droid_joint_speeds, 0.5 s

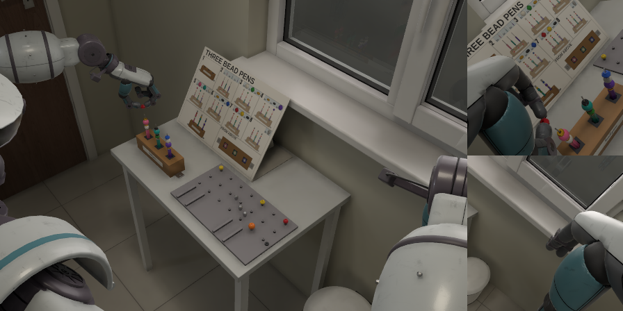R joints 63 103 -20 109 95 -64 16, 594 -582 1175, -1 0 -100, 100 0 -1, 119, tips 21 -14 152, 30 130 154, 6 130 155. L joints 99 69 -78 96 92 -46 -13, 769 395 898, 3 -4 -100, -82 57 -5, 1, tips 25 -42 134, 27 -72 135, 9 -54 84. Torso joints 418. Base. Camera -16 -640 1823, 57 47 -67, 64 -77 0

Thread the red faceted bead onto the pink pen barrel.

[0.00, 0.00, 0.00, 0.00, 0.00, 0.00, 0.00, 0.00, 0.000, 0.000, 0.000, 0.000, 0.000, 0.000, 0.000, 0.000, 0.000, -0.03, -0.04, 0.01, -0.08, 0.12, -0.06, -0.07, 1.00, 0.000, 0.000, 0.000, 0.000, 0.000, 0.000, 0.000, 0.000, 0.000, 0.000, 0.000, 0.000, 0.000]
